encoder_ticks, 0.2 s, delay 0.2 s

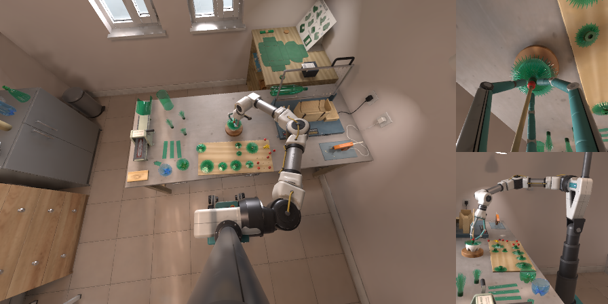R joints 88 28 -109 63 -85 55 93, 710 -102 121, 24 14 -96, -53 85 -1, 28, tips 0 -21 199, 17 9 199, -19 10 199. Torso joints 414. Base. Camera 45 -11 1154, 37 -2 -93, -7 -100 0
3051,2368,808,2768,1084,2671,3107,28,0,-21,199,17,9,199,-19,10,199,414,0,0,2048

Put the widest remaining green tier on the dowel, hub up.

3088,2398,793,2842,1077,2678,3151,30,0,-21,199,18,11,199,-19,10,199,413,0,0,2048
